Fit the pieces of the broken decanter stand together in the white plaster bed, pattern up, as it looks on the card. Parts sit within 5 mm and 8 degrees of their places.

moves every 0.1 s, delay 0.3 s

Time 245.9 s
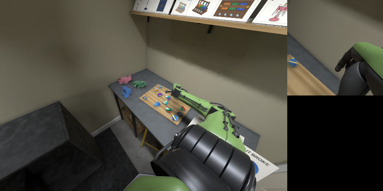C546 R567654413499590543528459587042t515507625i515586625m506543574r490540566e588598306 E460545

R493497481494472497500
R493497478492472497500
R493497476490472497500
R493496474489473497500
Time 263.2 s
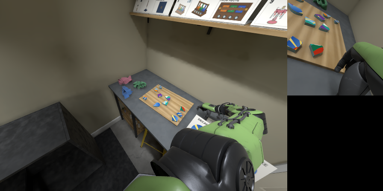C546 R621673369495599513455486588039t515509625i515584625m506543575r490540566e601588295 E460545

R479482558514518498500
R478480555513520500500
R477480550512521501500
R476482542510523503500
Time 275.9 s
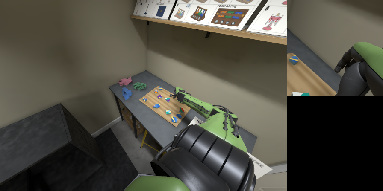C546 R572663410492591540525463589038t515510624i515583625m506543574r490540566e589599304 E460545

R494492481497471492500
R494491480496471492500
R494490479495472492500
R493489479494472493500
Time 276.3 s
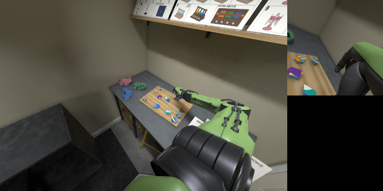C546 R570660405488593535483463591038t515510624i515583625m506543574r490540566e595588304 E460545

R491488478494472493500
R490486478493471493500
R490485479493472493500
R489483479492472494500
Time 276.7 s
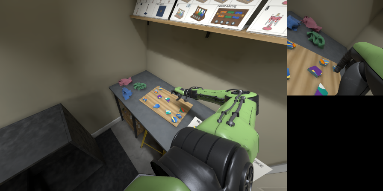C546 R568657397486596524444473578038t515510624i515583625m506543574r490540566e596575309 E460545

R487483480492473494500
R486483483492475494500
R486484486493478495500
R488486489494482496500
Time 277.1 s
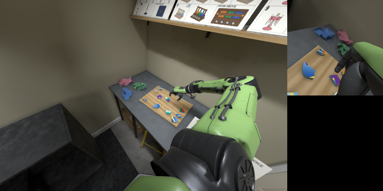C546 R564651388489599510416485551038t515510624i515583625m506543574r490540566e592564316 E460545

R491490491496487498500
R495494494498493499500
hold
hold
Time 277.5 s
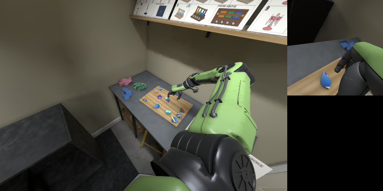C546 R560645382495600497403496523038t515510624i515583625m506543574r490540566e584556323 E460545

hold
hold
hold
hold
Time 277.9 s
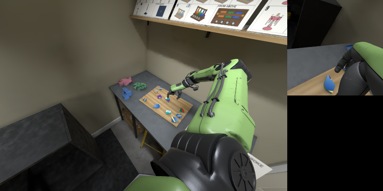C546 R559644381496600495401497517038t515510624i515583625m506543574r490540566e582554324 E460545

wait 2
R499501498
R499505498e500505500
R499511498e500512500
R500518498e500518500
R500524499e500521500
R499528499e500524500
R499528499e500524500
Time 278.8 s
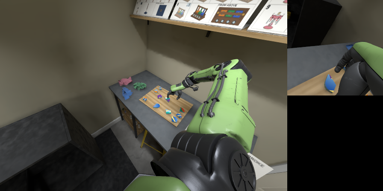C546 R559644380496600495402497517038t515510624i515583625m506543574r490540566e582555324 E460545

R499524500e500523500
R500524500e500523500
R499523500e500523500
R499525499e500523500
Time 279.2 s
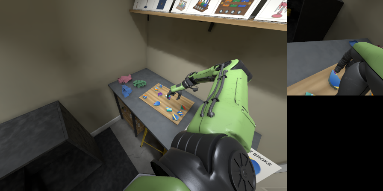C546 R559645380496600496402497517038t515510624i515583625m506543574r490540566e582555324 E460545

R499524500e500523500
R499525499e500523500
R500525499e500523500
R500524499e500523500
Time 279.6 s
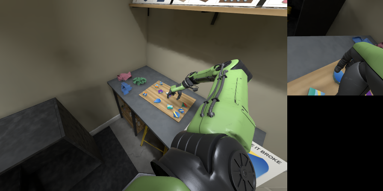C546 R559645380496600496402497517038t515510624i515583625m506543574r490540566e582555324 E460545

R500524500e500523500
R499525500e500523500
R499523500e499523500
R499519499e499522501
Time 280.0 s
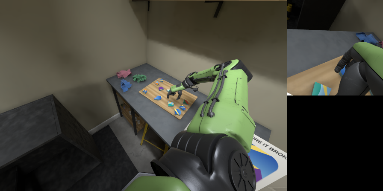C546 R559645380496600496402497517038t515510624i515583625m506543574r490540566e582555324 E460545

R499512499e499516501
R499506499e499507501
R499501498
hold
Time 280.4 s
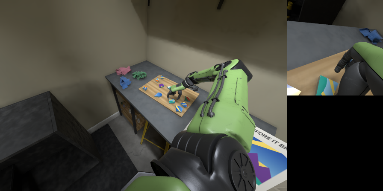C546 R559644380496600495402497517038t515510624i515583625m506543574r490540566e582555324 E460545

hold
hold
R499507498501501498500
R498513498502502496500
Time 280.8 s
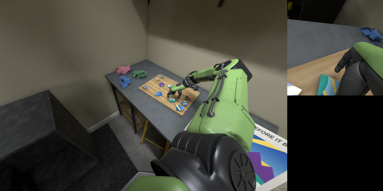C546 R559644381496600495401497517038t515510624i515583625m506543574r490540566e582554324 E460545

R498513498502502496500
R499510499503501498500
R500507499503501499500
R500505498
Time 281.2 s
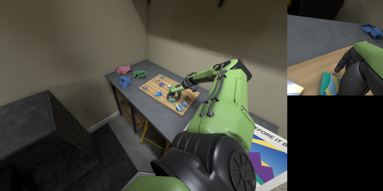C546 R559647380499600497402500519038t515510624i515583625m506543574r490540566e582555324 E460545

hold
hold
hold
hold
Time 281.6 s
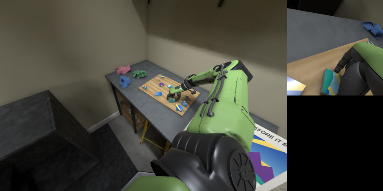C546 R559650380500600500402500520038t515510624i515583625m506543574r490540566e583555324 E460545

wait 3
Rt500509500i500492500
Rt500502500i500498500
Rt500506500i500494500m500500499r500500499
Rt500503500i500495500m500500501r500500501
Ri500495500r500500501
Rt500504500i500501500m500500501r500500501
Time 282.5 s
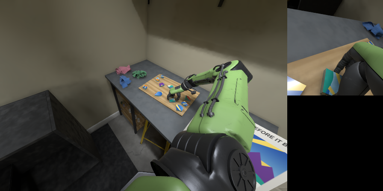C546 R559650380500600500402500520029t515516625i515577625m506543574r490540566e583555324 E460545

Rt500503499i500496499m500500499r500500499
Rt501507499i501492499m500500497r500500497
Rt501510498i501487498
Rm500500497r500500497
R499499499t501512498i501488498m500500497r500500497
R500495499499500501500m500500497r500500497
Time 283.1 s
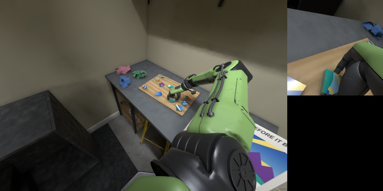C546 R559650380500600500402500520027t515517624i515576625m506543573r490540565e583555324 E460545

R500490500497499501500m500500497r500500497
R499484500495499502500m500500497r500500497
R499485500495499502500
R499491499m500500497r500501497
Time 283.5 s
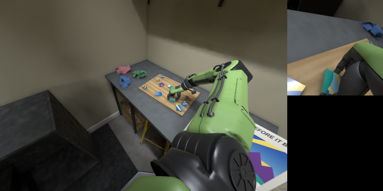C546 R559648380499600498402500520026t515518624i515575625m506543569r490540561e583555324 E460545

hold
hold
R499499498m500501498r500501499
R499495498e500496500
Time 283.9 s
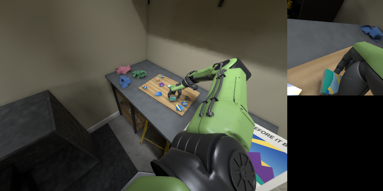C546 R559644381498600493402499519026t515518624i515575625m506543566r490541558e581554325 E460545

R499489499e500489500
R499481498m500501499r500501499e500482500
R499474498e499477500
R499469498e499475501
R499471498e499475501
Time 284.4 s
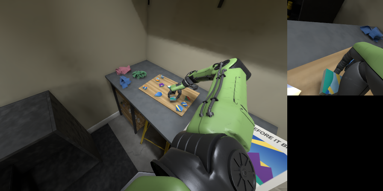C546 R559644381497600493402499518027t515518624i515575625m506544563r490542556e581554325 E460545

R499474497e500477500
R499475497e500477500
R499475497e500477500
R499476497e500477500
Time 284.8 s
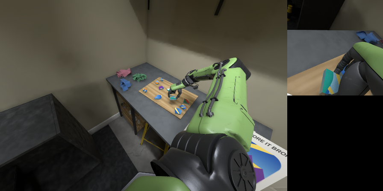C546 R559642381497600492402498518027t515518624i515575625m506545563r490543555e581554325 E460545

R499478497e500477500
R500484497e501480499
R500491497t499511498e501489499
hold
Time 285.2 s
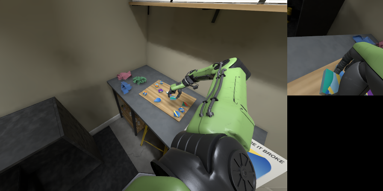C546 R559642381497600492402498518027t515518624i515575625m506545563r490543555e581554325 E460545

hold
hold
hold
Rt501511499
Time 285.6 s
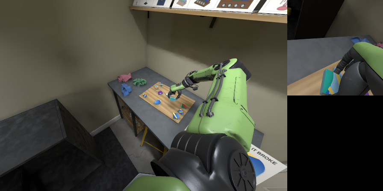C546 R559644381498600493402499519027t514518624i515575625m506545563r490543555e581554325 E460545

B493500500
B478500500
B462500504
B452499510
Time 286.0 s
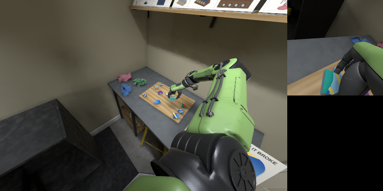C546 R559644381498600493402499518028t514518624i515575625m506545563r490543555e581554325 E460545

B450499512
B457499510
B472499508
hold
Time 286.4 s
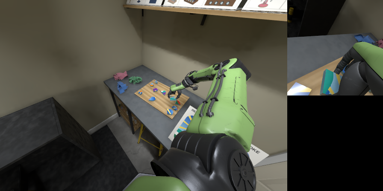C546 R558645380497600493402499518028t514518624i515575625m506545563r490543555e578554325 E460545

Rt502512498
hold
hold
R499498496
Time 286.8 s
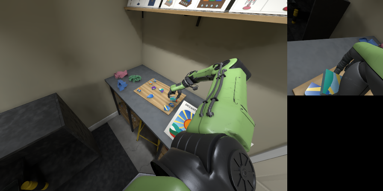C545 R559643381497600494402499519028t514518624i515575625m506545563r490543555e582554326 E460545

hold
hold
hold
R510507497500503500500 B500500500
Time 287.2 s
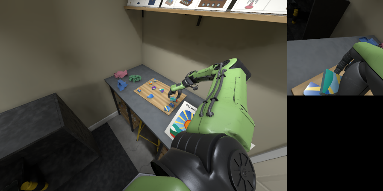C546 R559644381497600493402499518027t515518624i515575625m506545563r490543555e581554326 E460545

R522511492500507500500
R535518489500511500500
R544521488500514500500
R550524486500516499500
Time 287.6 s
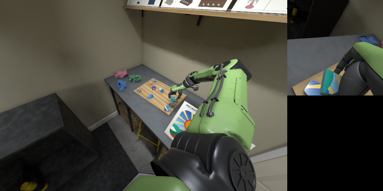C546 R562645380497600493402499521027t515518624i515575625m506545563r490543555e583555324 E460545

R553523485501517499500
R554522483501517498500
R553521481502517498500
R553522479502518497500
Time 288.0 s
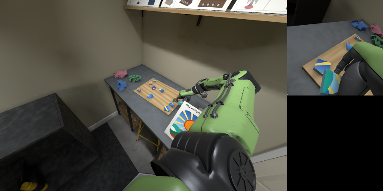C546 R580654375496600493408499540027t515518624i515575625m506545563r490543555e590562318 E460545

R551522478502518497500
R545521478502517497500
R537519479502515498500
R528516481501512498500
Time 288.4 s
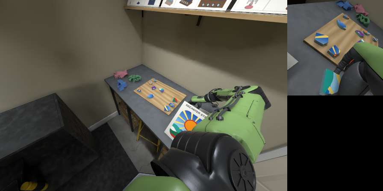C546 R603663368497600497421500562027t515518624i515575625m506545563r490543555e598571308 E460545

R520512485501509498500
R510507492
hold
hold
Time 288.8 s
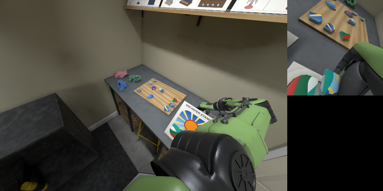C546 R617670361499600499435500576027t515518624i515575625m506545563r490543555e602578299 E460545

hold
hold
hold
hold
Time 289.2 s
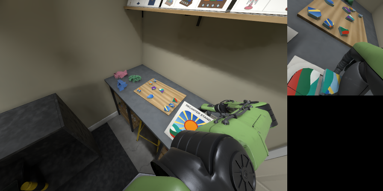C546 R619672359500600500437500578027t515518624i515575625m506545563r490543555e603580297 E460545

R499500500
hold
Rt500511498
hold
R499501499
R498503499
R498506498500501500500
R499507498501501499500
R499506498
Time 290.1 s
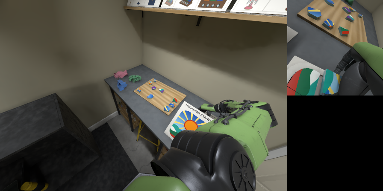C546 R619672360500600500437500578027t515518624i515575625m506545563r490543555e603580297 E460545

R499504497
R499502497
R500501496
R500501496
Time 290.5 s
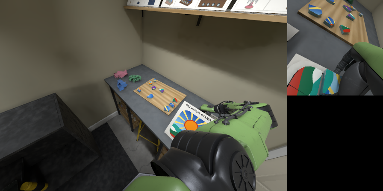C546 R619674359501600500438500578027t515518624i515575625m506545563r490543555e603581296 E460545

hold
R499501498500500500500
hold
hold
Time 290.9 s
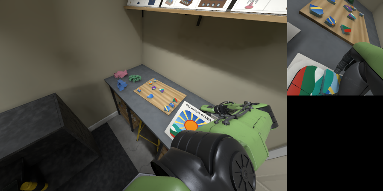C546 R619674358501600500437500578027t514518624i515576625m506545563r490543555e603581296 E460545

Rt501508499i501491499
Rt500503500i500497500
Rt500499500i500501500
Rt500498500i500502500
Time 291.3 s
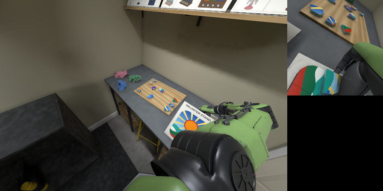C546 R619674358501600500437501578027t514518624i515576625m506545563r490543555e603581296 E460545

Rt500496500i500503500
Rt500495500i500503500
Rt500495500
Rt500495500
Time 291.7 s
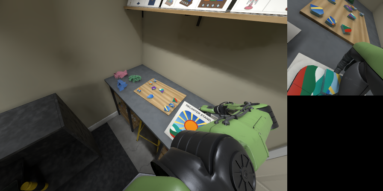C546 R619674358501600500437501578029t514517624i515578625m506545563r490543555e603581296 E460545

hold
hold
R499500500500500501500
R499498500499500502500
